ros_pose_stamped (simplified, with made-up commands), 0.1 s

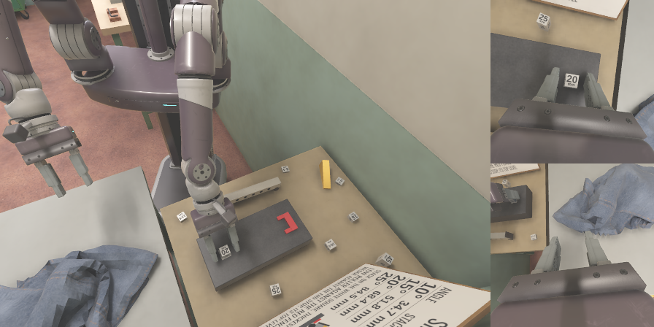R 481 -54 205, 55 38 -74, 56 -83 -1, 46. L 557 284 71, 51 28 -81, 49 -87 0, 46. Base. Camera 749 323 701, -59 -1 -81, -6 100 4
right_pose: {position: {x: 0.4810, y: -0.0539, z: 0.2048}, orientation: {x: -0.893, y: -0.274, z: -0.341, w: 0.109}}
right_gripper: {position: 0.0456}
left_pose: {position: {x: 0.5567, y: 0.2838, z: 0.0710}, orientation: {x: -0.921, y: -0.241, z: -0.297, w: 0.076}}
left_gripper: {position: 0.0463}
base: {forward: 0.0000, left: 0.0000, turn_left: 0.000}

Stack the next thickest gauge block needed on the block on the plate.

right_pose: {position: {x: 0.4812, y: -0.0538, z: 0.2047}, orientation: {x: -0.893, y: -0.274, z: -0.341, w: 0.109}}
left_pose: {position: {x: 0.5560, y: 0.2836, z: 0.0734}, orientation: {x: -0.921, y: -0.241, z: -0.296, w: 0.076}}
base: {forward: -0.0001, left: -0.0002, turn_left: 0.000}
